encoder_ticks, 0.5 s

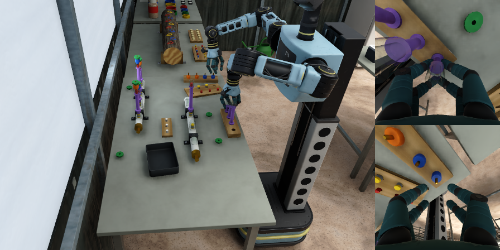R joints 88 99 -104 105 -83 83 -40, 314 -467 77, -17 17 -97, -71 -71 0, 36, tips 19 -26 131, 19 26 131, -19 26 131, -19 -26 131. L joints 101 -14 -118 95 -80 59 58, 296 -120 47, 0 0 -100, 70 -71 0, 9, tips 19 12 129, 19 -13 130, -19 -4 127, -19 5 127. Torso joints 692. Base. Camera 637 1142 904, -8 -79 -61, -100 8 2
3049,3170,868,3245,1105,2997,1592,36,19,-26,131,19,26,131,-19,26,131,-19,-26,131,3199,1888,710,3124,1137,2724,2706,9,19,12,129,19,-13,130,-19,-4,127,-19,5,127,692,0,0,2048

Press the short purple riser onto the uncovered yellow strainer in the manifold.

3050,3171,869,3246,1106,3000,1593,37,19,-26,131,19,26,131,-19,26,131,-19,-26,131,3209,1908,747,3141,1138,2758,2707,0,19,-17,111,19,30,96,-19,29,98,-19,-29,98,691,0,0,2048
